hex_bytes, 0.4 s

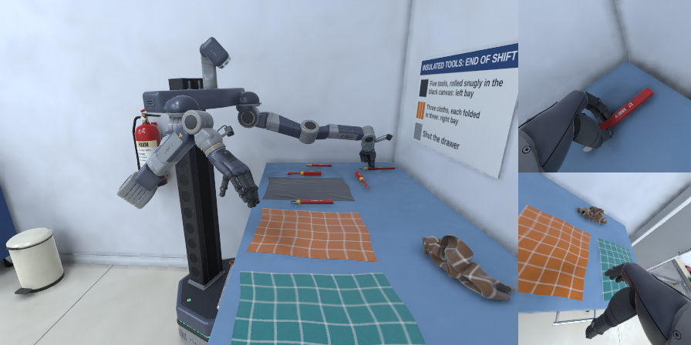R -70 295 720, 0 100 0, 84 0 -54, 96, tips 15 -12 123, 21 106 124, 4 106 125, -13 107 122, -28 104 102. L 609 446 1454, 19 98 -4, -22 0 -97, 14, tips 16 -32 124, 23 -63 125, 6 -60 125, -10 -40 60, -21 -40 54. Base. Camera 1282, -1 30 95, 100 4 0

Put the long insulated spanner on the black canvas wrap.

80980A7628008008000008008008008008008008008008008008008008008008008257FA771800800800FFF8008008008008008008077F480C8017F37EE7FF7F97F0800800800
